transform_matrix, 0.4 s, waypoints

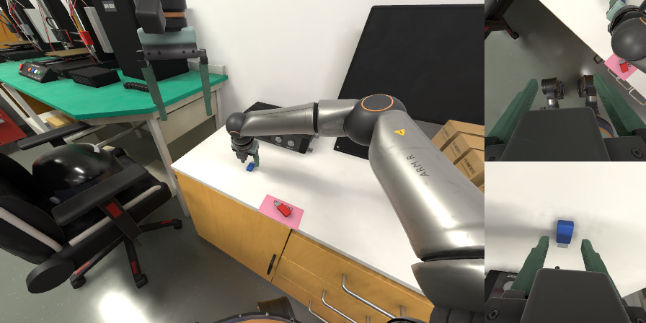R 588 -170 36, 33 -27 -91, 60 80 -2, 46. L 474 10 313, 0 0 -100, 0 -100 0, 80. Camera 122 -21 468, 73 -18 -66, -25 -97 0
right matrix: -0.728 0.603 0.326 0.588 0.541 0.798 -0.267 -0.170 -0.421 -0.017 -0.907 0.036; gripper: 0.046
left matrix: 1.000 0.000 0.000 0.474 0.000 -1.000 0.000 0.010 0.000 0.000 -1.000 0.313; gripper: 0.080

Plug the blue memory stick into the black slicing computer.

right matrix: -0.714 0.622 0.322 0.586 0.558 0.783 -0.275 -0.171 -0.423 -0.016 -0.906 0.010
left matrix: 1.000 0.001 0.000 0.474 0.001 -1.000 -0.001 0.010 0.000 0.001 -1.000 0.313
